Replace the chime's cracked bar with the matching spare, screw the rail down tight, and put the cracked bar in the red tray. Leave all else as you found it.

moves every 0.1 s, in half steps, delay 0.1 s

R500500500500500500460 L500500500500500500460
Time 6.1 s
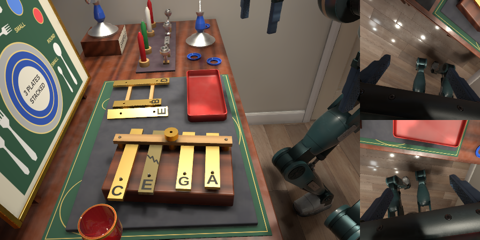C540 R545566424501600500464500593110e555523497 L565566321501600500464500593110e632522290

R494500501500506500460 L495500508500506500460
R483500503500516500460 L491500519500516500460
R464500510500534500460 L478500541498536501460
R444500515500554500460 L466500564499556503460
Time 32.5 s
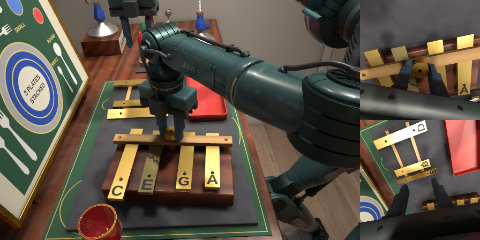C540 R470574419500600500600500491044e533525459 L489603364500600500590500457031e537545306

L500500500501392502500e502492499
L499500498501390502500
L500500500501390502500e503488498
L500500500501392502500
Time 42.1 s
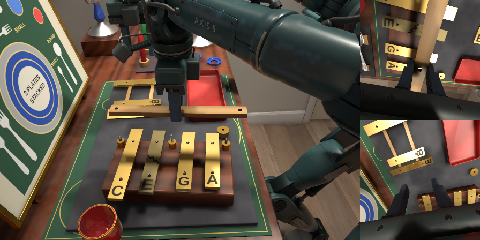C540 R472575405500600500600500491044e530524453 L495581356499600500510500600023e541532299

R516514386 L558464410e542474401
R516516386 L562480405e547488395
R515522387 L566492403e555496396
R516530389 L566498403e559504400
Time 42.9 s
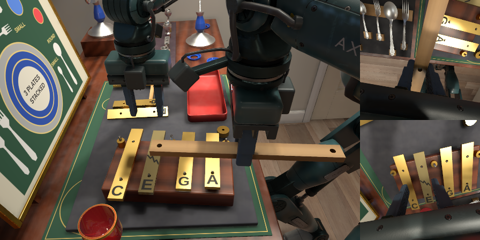C540 R478589358500600500600500491044e522529418 L520574317499600500510500600023e565527257

R504564463 L514500480
R500546481
R500522493
hold
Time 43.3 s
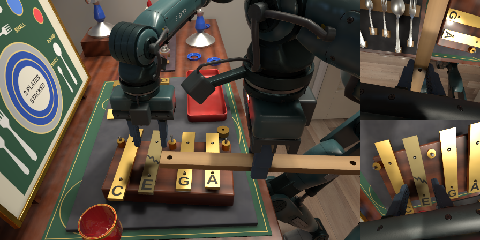C540 R479599352500600500600500491044e521534414 L522574314500600500510500600023e567528255

R500500500
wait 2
R500508500
R498518501
R497530499
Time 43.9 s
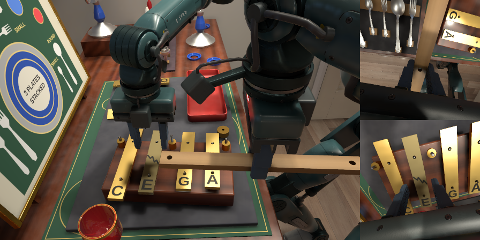C540 R479600352500600500600500491044e520535414 L522574314500600500510500600023e567528255

R496538500
R497540499
R497532499
R500520500
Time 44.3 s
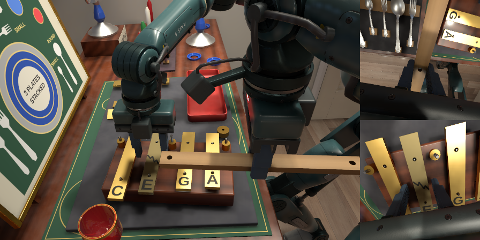C540 R478607352500600500600500491044e519538413 L522574314500600500510500600023e567528255

R500512500
hold
hold
R500498500501502502460
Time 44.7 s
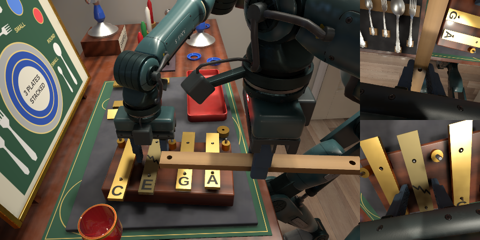C540 R478610352500600500600500491044e519540413 L522574314500600500510500600023e567528255

R500498500501502502460
R500500500500500500461
hold
hold
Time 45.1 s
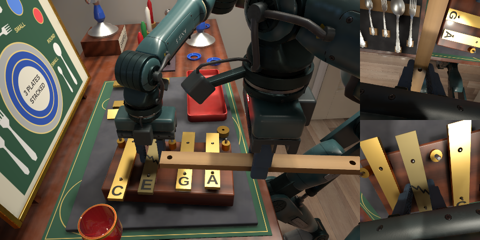C540 R479610352500600500599500490030e519540413 L522574314500600500510500600023e567528255

hold
R498494501
R498484501
R500464504e506474506
R504446511 L500500500
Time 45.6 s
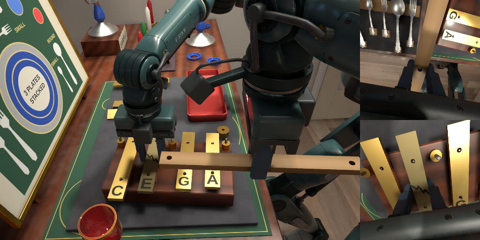C540 R479609352500600500599500490030e519539413 L522574314500600500510500600023e567528255

R514440531
R524446553500498500500
R534460577500496500500
R542478591
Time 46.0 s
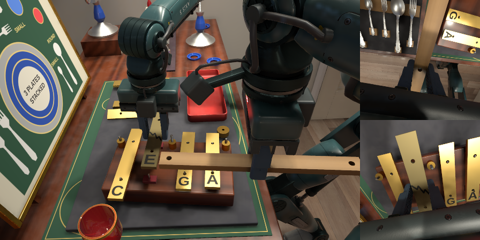C540 R482598360499600500600501491030e521531421 L522574314500600500510500600023e567528255

R546490601500498500500
R545496604500496500500
R545498604e538490603
R547500603501496497500e543494597
